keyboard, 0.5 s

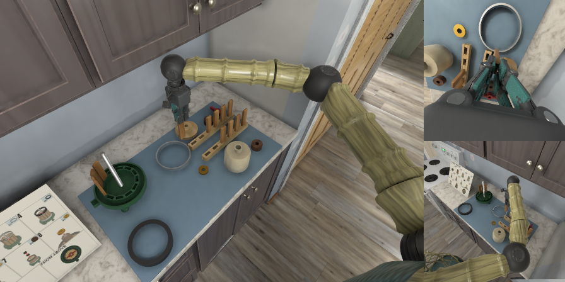R -122 703 690, 1 100 0, -71 1 70, 9. Base. Camera 923, 0 78 63, 100 0 0

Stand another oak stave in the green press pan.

> a101 r1 s62 e1 x9
